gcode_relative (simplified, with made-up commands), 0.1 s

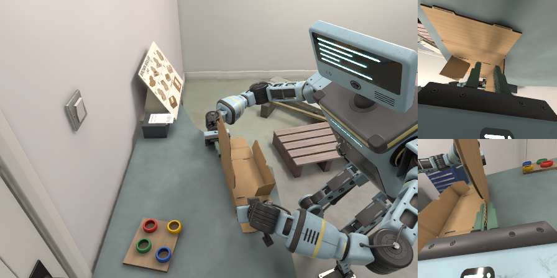R 589 -203 50, 17 98 -12, 98 -17 -3, 2. L 598 93 51, -13 -69 -71, 98 -17 -1, 27. Base. Camera 906 652 864, -23 -74 -63, -95 31 -2

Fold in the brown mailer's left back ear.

T1 G91 G1 X0.0 Y0.0 Z0.0 A0.0 B0.0 C0.0 S3.6
T2 G91 G1 X18.2 Y-0.6 Z0.5 A0.0 B0.0 C0.0 S22.3
